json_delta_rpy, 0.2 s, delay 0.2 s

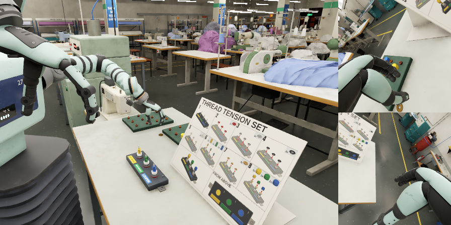R 467 -309 1225, 0 0 -100, 100 0 0, 81, tips 13 -10 103, 18 89 104, 3 90 105. L 451 364 907, 3 0 -100, -99 -14 -3, 32, tips 13 -17 105, 20 -62 106, 5 -62 106. Base. Camera 664 -575 1336, -14 92 -37, 99 15 -1

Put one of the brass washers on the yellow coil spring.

{"left": {"position": {"x": 1.8, "y": 14.4, "z": -1.1}, "rotation": {"roll": 0.1, "pitch": 0.1, "yaw": -7.5}}}
